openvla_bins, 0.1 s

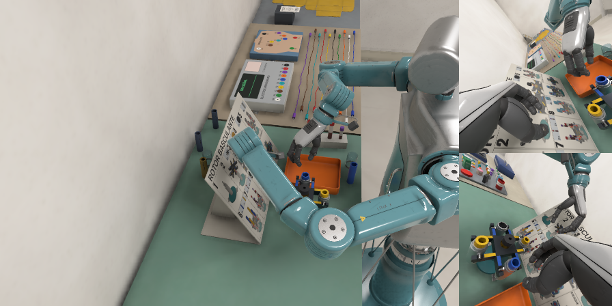R 235 19 1217, 4 74 67, -92 30 -27, 30, tips 15 24 124, 24 69 125, 6 69 125. L 62 39 1142, 8 69 72, 7 71 -70, 30, tips 15 -24 124, 24 -69 126, 7 -69 126. Base. Camera 1020, -6 -73 -68

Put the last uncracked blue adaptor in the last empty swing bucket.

130 113 138 128 128 128 80 128 128 128 128 128 128 128 128 128 136 126 130 128 134 133 98 128 128 128 128 127 128 128 127 128 128 128 128
